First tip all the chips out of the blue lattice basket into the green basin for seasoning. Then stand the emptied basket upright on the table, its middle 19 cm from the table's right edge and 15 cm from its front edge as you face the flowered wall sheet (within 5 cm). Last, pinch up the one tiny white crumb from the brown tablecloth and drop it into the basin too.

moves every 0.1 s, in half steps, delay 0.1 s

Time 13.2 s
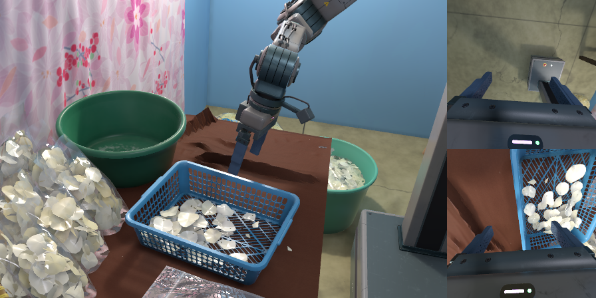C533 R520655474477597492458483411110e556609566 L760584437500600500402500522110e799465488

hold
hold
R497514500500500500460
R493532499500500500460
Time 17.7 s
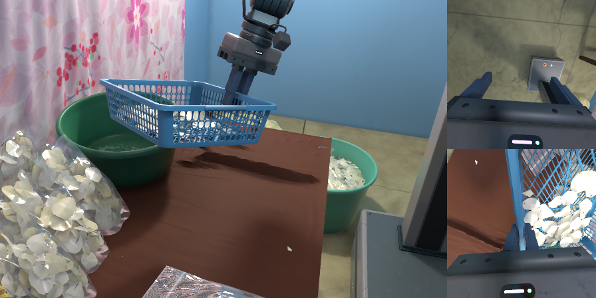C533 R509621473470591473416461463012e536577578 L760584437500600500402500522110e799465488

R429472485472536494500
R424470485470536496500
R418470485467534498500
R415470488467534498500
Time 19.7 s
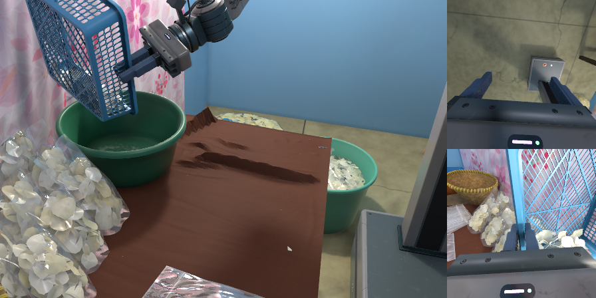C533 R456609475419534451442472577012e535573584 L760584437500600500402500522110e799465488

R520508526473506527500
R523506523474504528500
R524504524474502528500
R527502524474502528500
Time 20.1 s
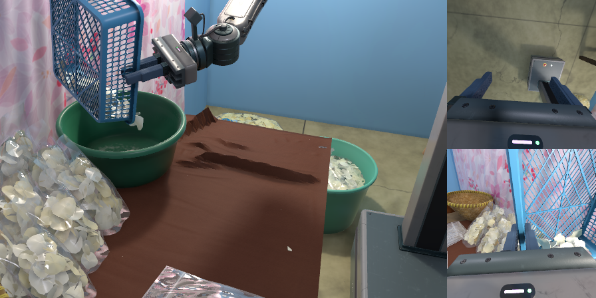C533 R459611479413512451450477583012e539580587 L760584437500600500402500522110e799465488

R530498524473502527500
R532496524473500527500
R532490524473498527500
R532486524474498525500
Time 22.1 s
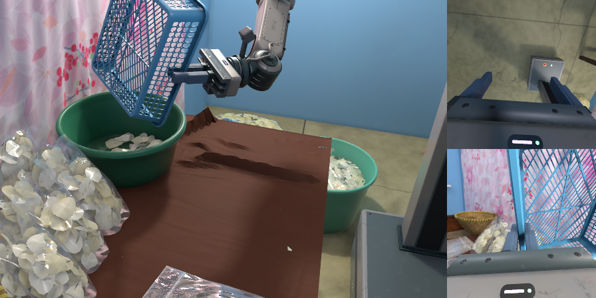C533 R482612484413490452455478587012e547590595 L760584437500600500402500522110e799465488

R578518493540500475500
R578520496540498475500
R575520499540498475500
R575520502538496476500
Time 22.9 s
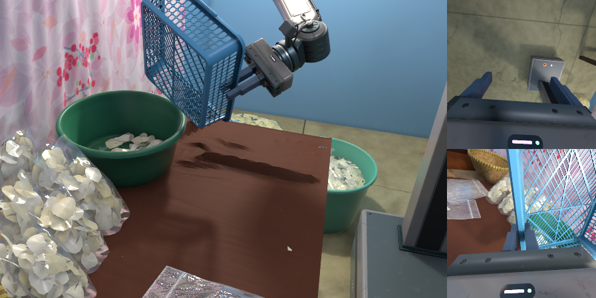C533 R509621484419540457442456569012e542580595 L760584437500600500402500522110e799465488

R572522519537494472500
R572522519535492473500
R571522520535492473500
R569520522535490473500
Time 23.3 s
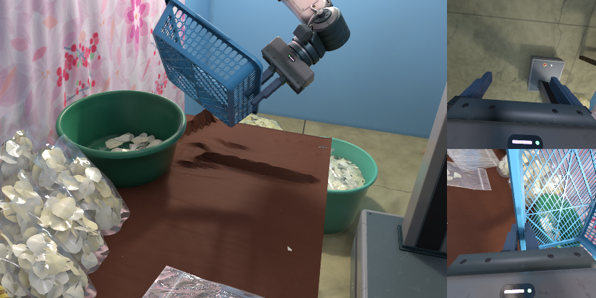C533 R522625487429562466432453556012e541581594 L760584437500600500402500522110e799465488

R569518524535490473500
R568520526534490472500
R568526529534492472500
R568536531534492469500
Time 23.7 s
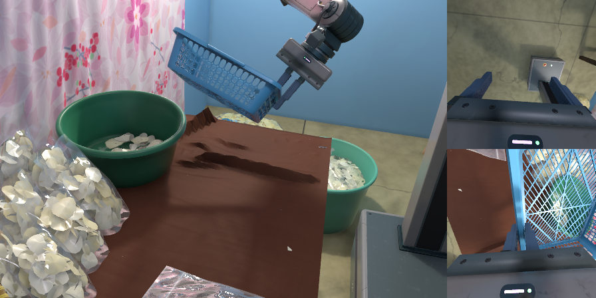C533 R534630491444579477421455541012e543585591 L760584437500600500402500522110e799465488

R569548533534494469500
R571562537534494469500
R573576540536496470500
R572588541534496472500
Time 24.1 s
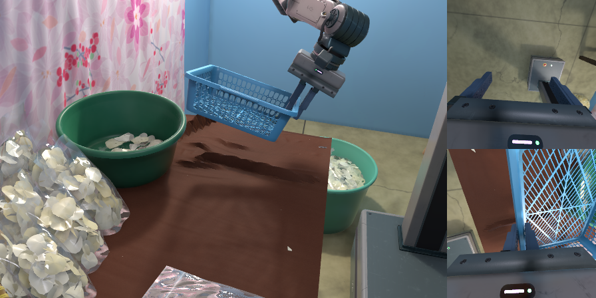C533 R546639496461592494411464529012e550597588 L760584437500600500402500522110e799465488

R572596541533496473500
R565598540530496476500
R556592534527498479500
R541580527521498485500
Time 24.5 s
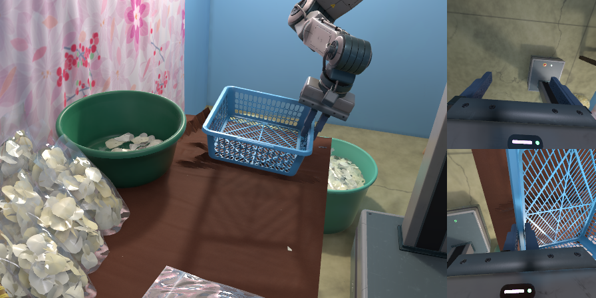C533 R558657503477597512405475521012e565615586 L760584437500600500402500522110e799465488

R530566519514498489500
R517552511
R510538507504500499500
R504522504
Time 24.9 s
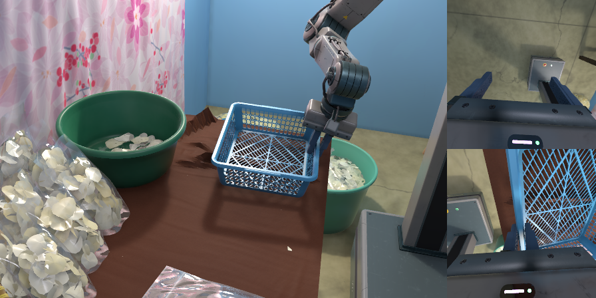C533 R563669506484597520404480518012e576623585 L760584437500600500402500522110e799465488

hold
hold
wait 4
R499496501
hold
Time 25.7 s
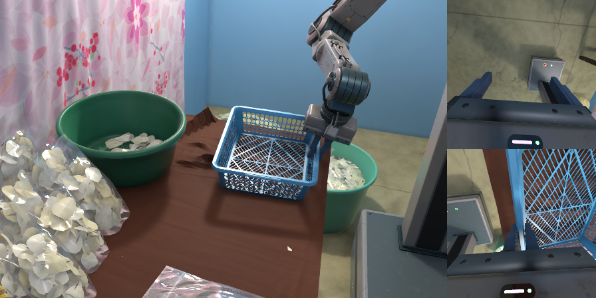C533 R564671506484596521404480518012e579625585 L760584437500600500402500522110e799465488

hold
R500498503
hold
hold
R500498503500500500530
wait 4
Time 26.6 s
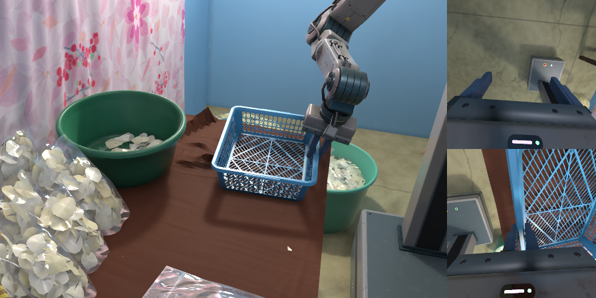C533 R563671506484596521404480518012e578624585 L760584437500600500402500522110e799465488

hold
hold
hold
hold
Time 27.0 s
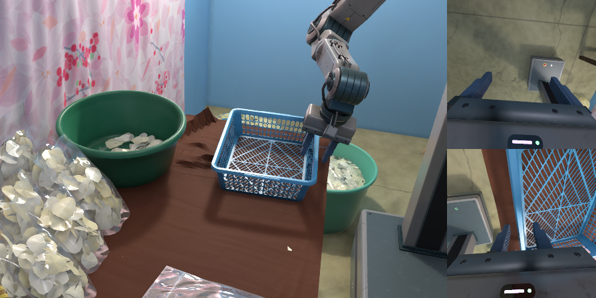C533 R563671506484596521404480518042e578624585 L760584437500600500402500522110e799465488

hold
R503484494496500499500
R506462486489500497500
R506446472480496494500
R504442462475492491500
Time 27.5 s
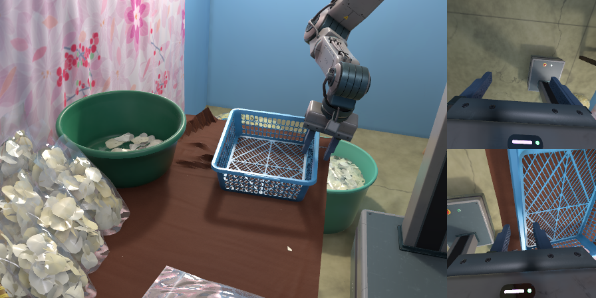C533 R564668505485597517403482518042e577623585 L760584437500600500402500522110e799465488

R499448450470484487500
R495456441469476486500
R489464432473468487500
R483472424477462489500
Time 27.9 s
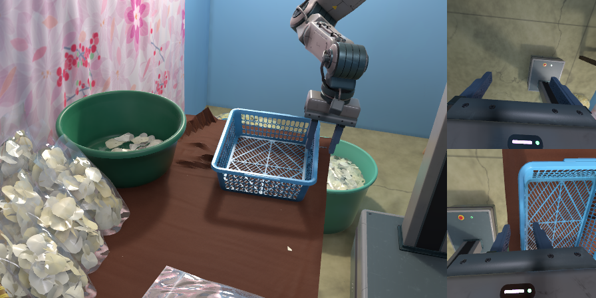C533 R564659495491600499401491510042e567616586 L760584437500600500402500522110e799465488

R479478416484458493481
R474484411493456496500
R469490406500456500473
R465496402503454503500
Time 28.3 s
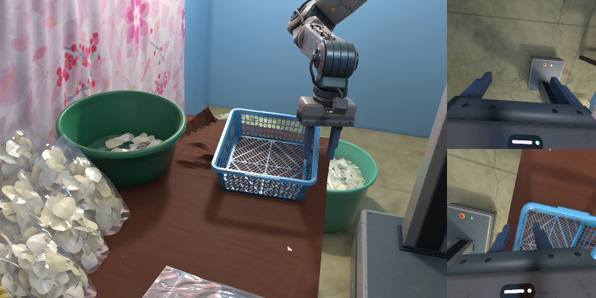C533 R559656480497599489401496485037e564616577 L760584437500600500402500522110e799465488

R462502399506454503500
R460508397508454503500
R457518394508456503500
R457530394511458503500
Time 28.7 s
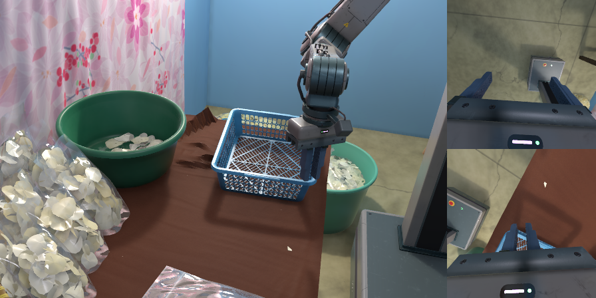C533 R552657462499600493410496458015e570621555 L760584437500600500402500522110e799465488

R460544399513460501500
R465558411510466501500
R473568433506476500500
R482572459503486500500
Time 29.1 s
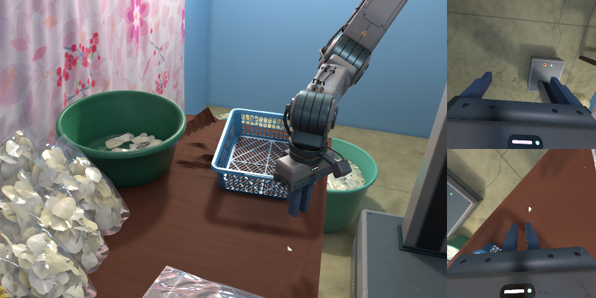C533 R545665444501600499422500437015e577620530 L760584437500600500402500522110e799465488

R490558482501492501500
R496532496
hold
hold
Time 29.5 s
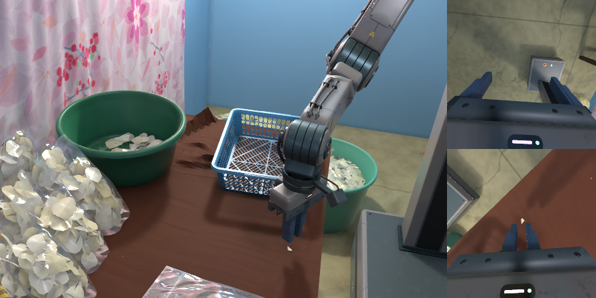C533 R543675439501600501425501433015e580618522 L760584437500600500402500522110e799465488

hold
hold
R499508499499508501500
R497518497499516501500
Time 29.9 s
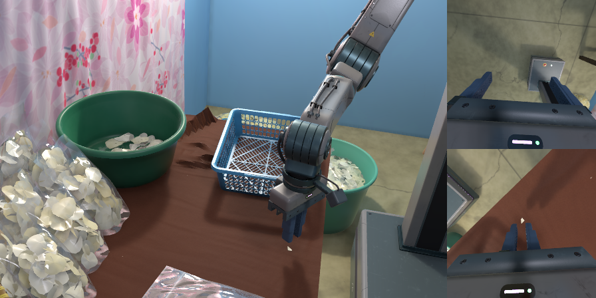C533 R543675439500600500425500434015e580618522 L760584437500600500402500522110e799465488

R499526499500518500500
R499526499500514500500
R500524500500508500500
R500522500
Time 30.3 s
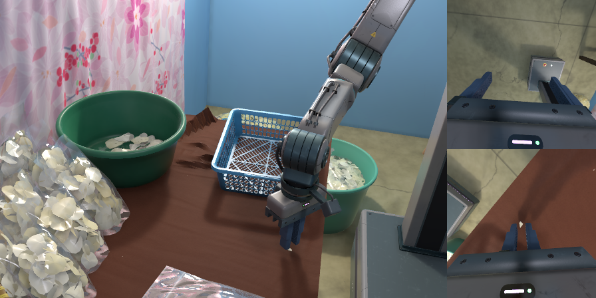C533 R543680439500600500419500441015e581618521 L760584437500600500402500522110e799465488

R501516501
R501512501
hold
hold
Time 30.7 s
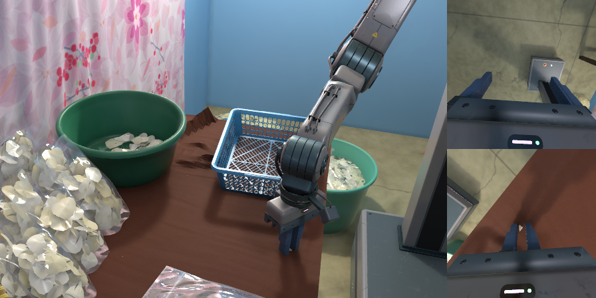C533 R543682439500600500419500442015e582618520 L760584437500600500402500522110e799465488

hold
hold
R500500503
R501498504
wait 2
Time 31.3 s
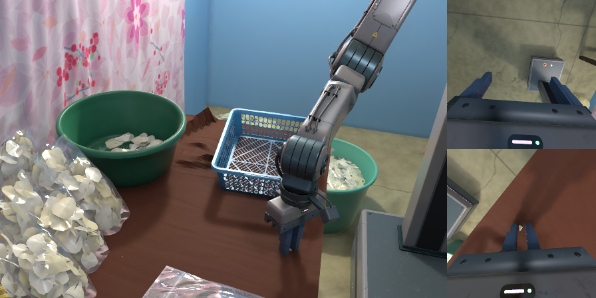C533 R543682439500600500419500442015e582618520 L760584437500600500402500522110e799465488

hold
R500498503500500500492
hold
R501498501
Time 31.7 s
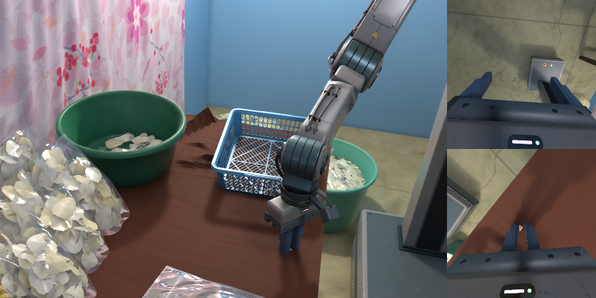C533 R543682439500600500419500442015e582618520 L760584437500600500402500522110e799465488

hold
hold
R500498503500500500504
hold
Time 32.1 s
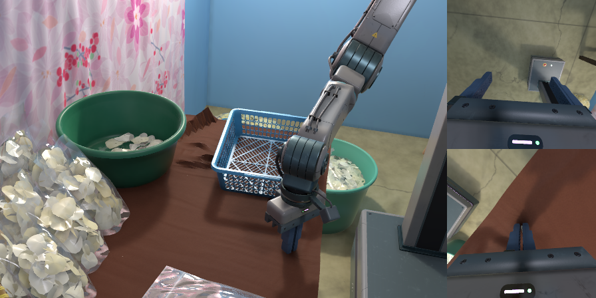C533 R543682439500600500419500442005e582618520 L760584437500600500402500522110e799465488

hold
hold
hold
hold
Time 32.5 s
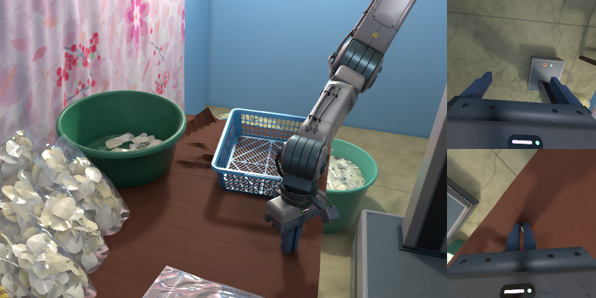C533 R543682439500600500419500442007e582618520 L760584437500600500402500522110e799465488

hold
hold
R501498501500500500497
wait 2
R499498501500500500509
R499498501500500500506
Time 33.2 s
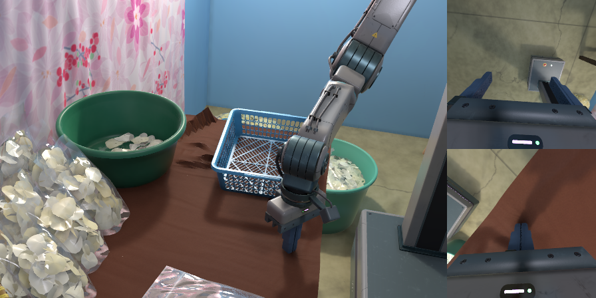C533 R543682439500600500419500442001e582618520 L760584437500600500402500522110e799465488

hold
hold
R501498501
hold
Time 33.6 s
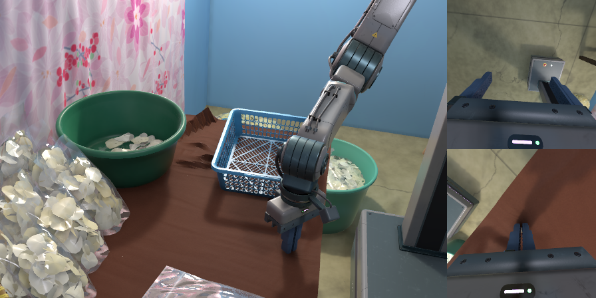C533 R543682439500600501419500442004e582618520 L760584437500600500402500522110e799465488

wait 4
R500496503499500499497
hold
hold
hold
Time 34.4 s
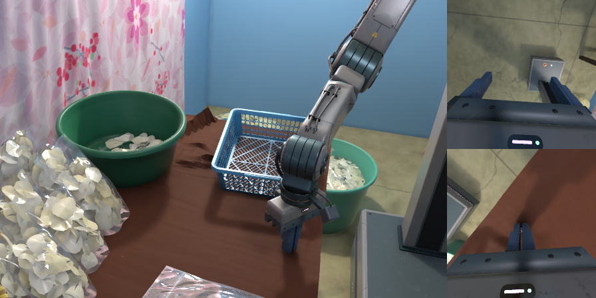C533 R543682439500600500419500442004e582618520 L760584437500600500402500522110e799465488

hold
R501492501
R501488501
R501478501
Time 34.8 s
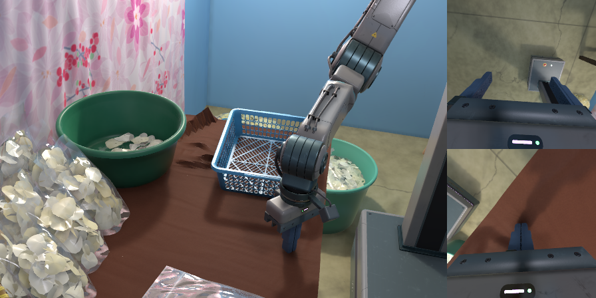C533 R543682439500600500419500442000e582618521 L760584437500600500402500522110e799465488

R499468501
R499456501
R500454503
R501466501
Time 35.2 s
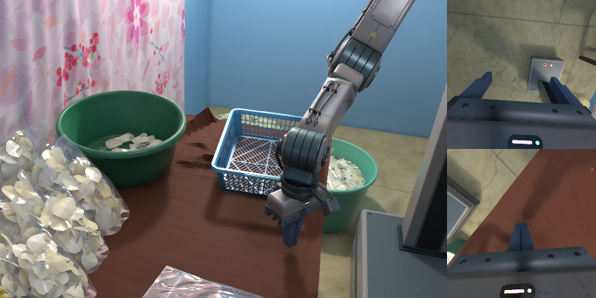C533 R543677439500600500419500442000e581618521 L760584437500600500402500522110e799465488

hold
hold
hold
hold
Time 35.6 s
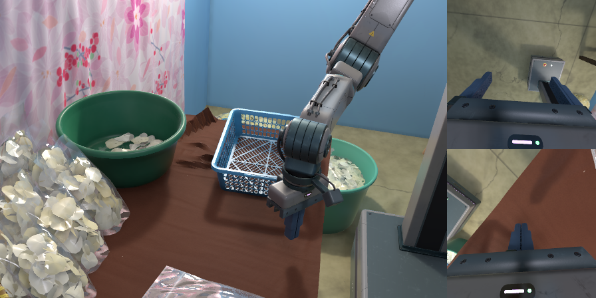C533 R543673439500600500419500442000e580618522 L760584437500600500402500522110e799465488

R487472510501500504500
R473448521501500507500
R455426534501500513500
R440420545503500514500
R425420555504500516500
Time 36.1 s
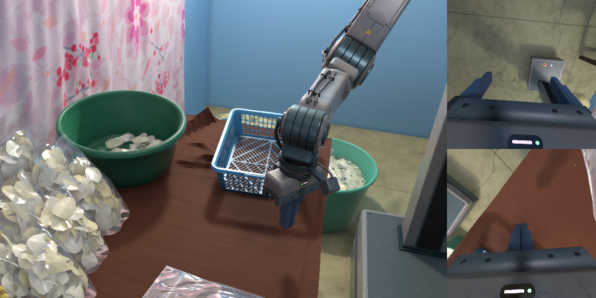C533 R539666441496600501419498442000e577617524 L760584437500600500402500522110e799465488

R415426562504500516500
R411434566503500514500
R405442569503500514500
R402448572504500513500
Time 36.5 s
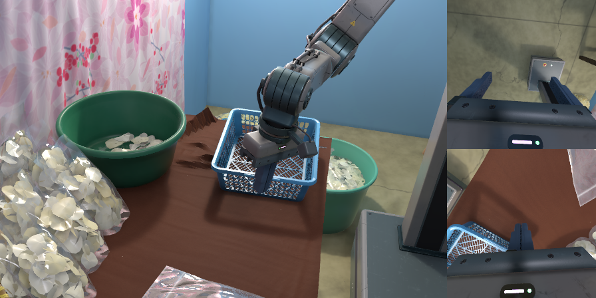C533 R525653452487599503419491442000e567613533 L760584437500600500402500522110e799465488

R402454572503500511500
R401460573503502511500
R399466574501502510500
R398470576501500510500
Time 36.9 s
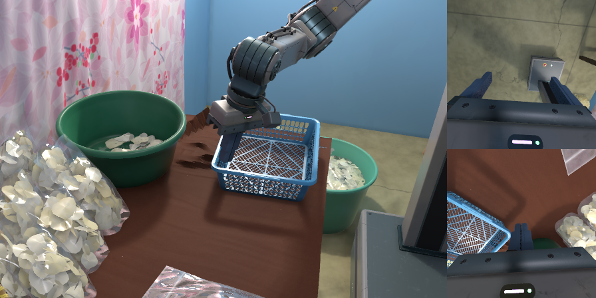C533 R507645464480598505420486442000e556606543 L760584437500600500402500522110e799465488

R398476576503500509500
R398482576501500507500
R398488576501500507500
R398494576501500507500
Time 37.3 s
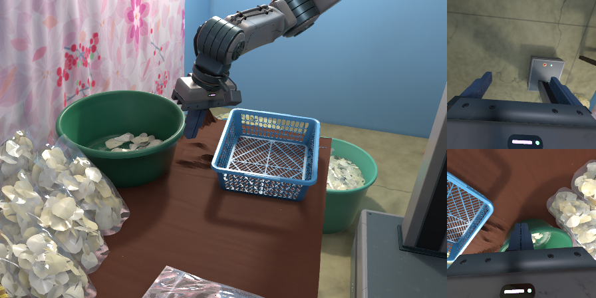C533 R488641477475597506421483442000e547597553 L760584437500600500402500522110e799465488

R399502577501500507500
R401514576
R402524574501500504500
R408538569
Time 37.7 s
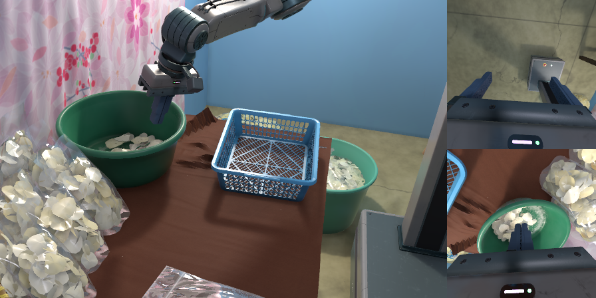C533 R470642491471596507421481441000e541590559 L760584437500600500402500522110e799465488

R415552565500500503500
R432564553
R447570541
R464568530
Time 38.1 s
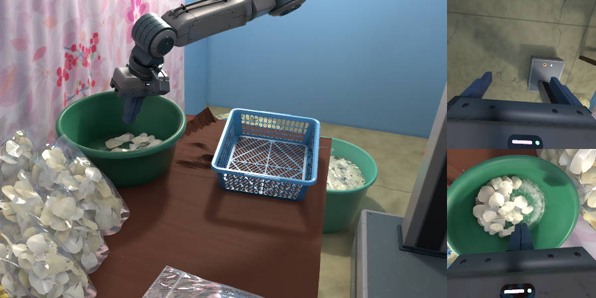C533 R454651503471595507421480441000e540588555 L760584437500600500402500522110e799465488

R479558518
R491536508
hold
R504500501
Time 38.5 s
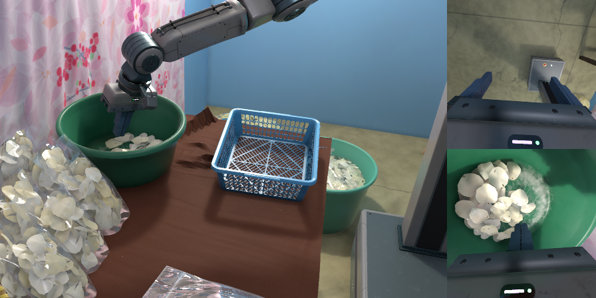C533 R448662507470595507421480441000e541587546 L760584437500600500402500522110e799465488

hold
hold
hold
hold
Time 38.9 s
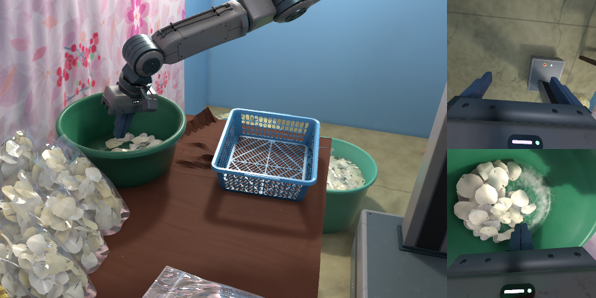C533 R448663507470595507422480441000e542588546 L760584437500600500402500522110e799465488

R504496501
R506496500
hold
hold
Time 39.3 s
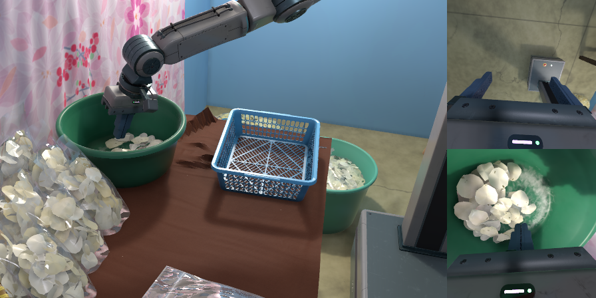C533 R448663507470595507422480441000e542588546 L760584437500600500402500522110e799465488

hold
R504496501500500500535
hold
hold
hold
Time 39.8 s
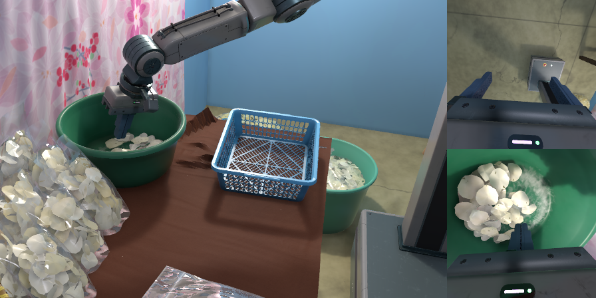C533 R449663506470595507422480441006e542588546 L760584437500600500402500522110e799465488

hold
hold
hold
hold
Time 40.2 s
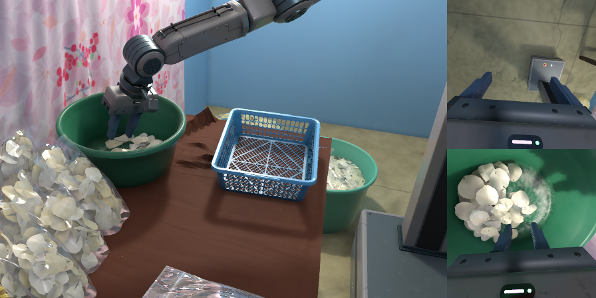C533 R449663506470595507422480441036e542588546 L760584437500600500402500522110e799465488

hold
hold
hold
R510472496
R518448490
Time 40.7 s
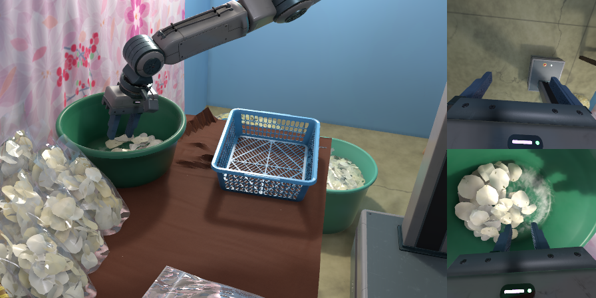C533 R449663506470595507422480441036e542588546 L760584437500600500402500522110e799465488

R533424482
R545414475
R558410462
R570414454
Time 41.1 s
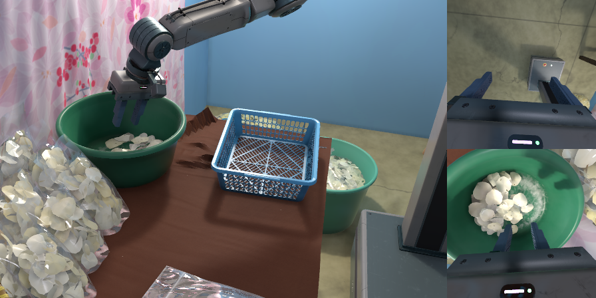C533 R454650503470595507422479441036e540588556 L760584437500600500402500522110e799465488

R579424444
R588434438
R592448434
R595456434
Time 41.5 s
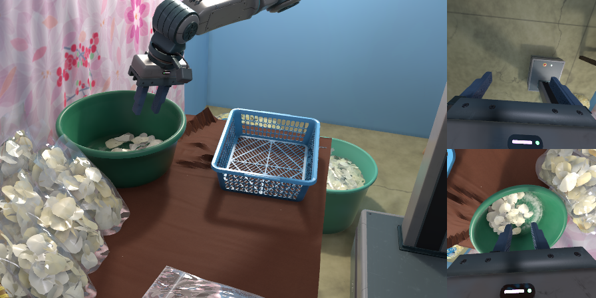C533 R468637492470595507422479441036e540587561 L760584437500600500402500522110e799465488

R592468437
R588474441
R575482451
R562486461
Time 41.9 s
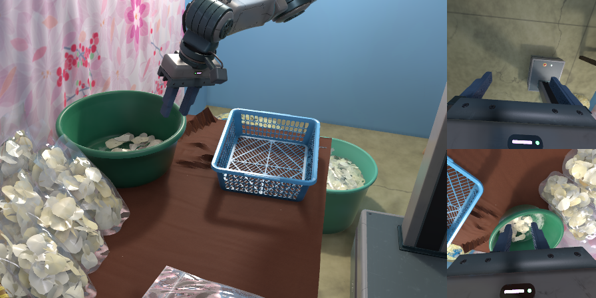C533 R484632481470595507422479441036e543592557 L760584437500600500402500522110e799465488

R540492475
hold
R506498500
hold
